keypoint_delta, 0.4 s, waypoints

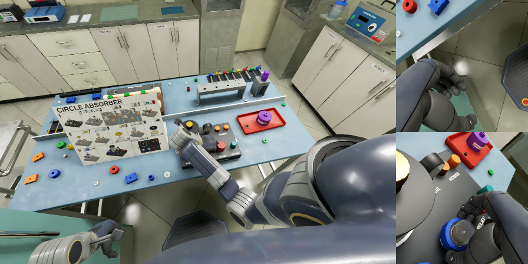R 36 663 342, 0 100 1, 89 -1 46, 53, tips 15 13 124, 24 81 125, 6 81 125, -10 40 66, -21 39 59. L -278 645 -31, 15 88 -44, 28 -47 -84, 40, tips 15 -19 124, 21 -74 125, 4 -74 126, -12 -75 122, -27 -77 109. Base. Head -18 56. Camera 739, 0 83 55, 100 0 0

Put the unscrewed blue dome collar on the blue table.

R502501501521499496477500500t500507500i500496500m500496500r500500498l500500499 L501500500501497496498502503t500501500i500501500m500500500r500500500l500500500 B500500500
